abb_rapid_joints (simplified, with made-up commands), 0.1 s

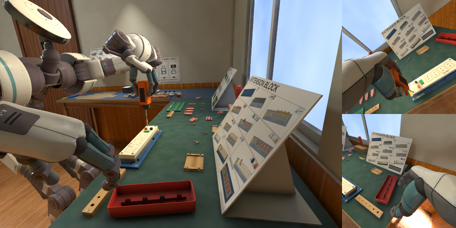R joints -38 102 77 95 120 -56 -2, 731 -437 154, -15 40 -90, 94 33 0, 80, tips 21 8 153, 30 108 155, 6 108 155. L joints 137 46 -81 135 70 -97 89, 597 78 208, -1 0 -100, -100 -6 1, 36, tips 16 -29 153, 30 -84 154, 6 -86 154. Torso joints 276. Base. Camera 975 -629 329, -32 90 -28, 95 32 -6
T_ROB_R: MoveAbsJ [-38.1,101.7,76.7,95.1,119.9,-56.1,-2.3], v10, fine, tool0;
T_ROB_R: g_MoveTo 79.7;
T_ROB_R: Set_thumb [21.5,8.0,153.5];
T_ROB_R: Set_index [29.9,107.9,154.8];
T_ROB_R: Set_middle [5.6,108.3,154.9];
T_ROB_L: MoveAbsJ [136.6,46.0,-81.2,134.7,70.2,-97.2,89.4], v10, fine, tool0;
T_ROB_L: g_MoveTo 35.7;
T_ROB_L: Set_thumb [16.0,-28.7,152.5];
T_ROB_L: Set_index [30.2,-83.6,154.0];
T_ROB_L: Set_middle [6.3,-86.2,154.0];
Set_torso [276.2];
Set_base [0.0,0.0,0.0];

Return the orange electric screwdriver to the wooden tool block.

T_ROB_R: MoveAbsJ [-38.1,101.8,76.7,95.0,119.9,-56.1,-2.2], v10, fine, tool0;
T_ROB_R: g_MoveTo 79.8;
T_ROB_R: Set_thumb [21.5,7.9,153.5];
T_ROB_R: Set_index [30.0,108.1,154.7];
T_ROB_R: Set_middle [5.7,108.4,154.9];
T_ROB_L: MoveAbsJ [136.3,46.0,-81.5,134.7,69.9,-97.1,89.5], v30, fine, tool0;
T_ROB_L: g_MoveTo 20.6;
T_ROB_L: Set_thumb [22.6,-59.2,144.2];
T_ROB_L: Set_index [29.6,-66.5,149.0];
T_ROB_L: Set_middle [6.1,-74.0,150.2];
Set_base [-0.2,0.1,0.0];
